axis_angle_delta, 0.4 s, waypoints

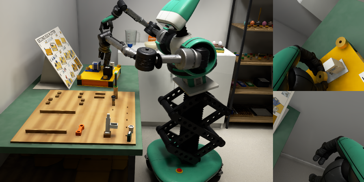R 481 -418 1054, 0 0 -100, 92 -39 0, 26, tips 15 26 124, 24 68 125, 7 67 125, -10 40 66, -22 39 59. L 525 -128 914, 17 -4 -98, 29 96 1, 17, tips 16 -29 124, 23 -62 124, 7 -61 124, -10 -41 57, -21 -40 52. Base. Camera 690 1401 1378, -22 -90 -38, -97 22 3

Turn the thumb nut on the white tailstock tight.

right position: 0.0 -0.1 0.0; rotation: 0.92 0.40 -0.03 0.1; gripper: 2.7; thumb: 0.0 0.0 0.0; ring: 0.0 0.0 0.0; little: 0.1 0.0 -0.1
left position: -0.1 -0.3 0.1; rotation: -0.05 0.04 -1.00 7.6; gripper: 0.4; thumb: 0.0 0.1 0.0; index: 0.0 0.0 0.0; middle: 0.0 -0.1 0.0; ring: 0.0 0.0 0.0; little: 0.0 0.0 0.0
base: 0.0 0.0 0.0
